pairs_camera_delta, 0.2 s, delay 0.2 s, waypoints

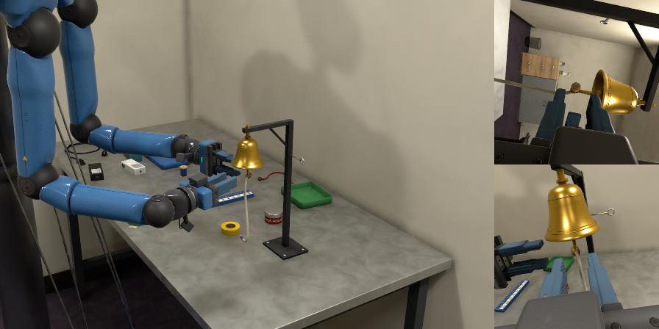R -51 42 1533, 70 -31 64, 71 27 -65, 29. L -37 7 1652, 71 26 -65, 0 -93 -37, 29. Base. Camera 878, 1 -93 -37

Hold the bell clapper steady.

R: position x=+7 y=-6 z=+8 rotation rx=-0.1 ry=-0.1 rz=+0.1 | L: position x=+9 y=+3 z=-7 rotation rx=+0.0 ry=+0.1 rz=+0.0 | base forward=+0 left=+0 turn_left=+0.0
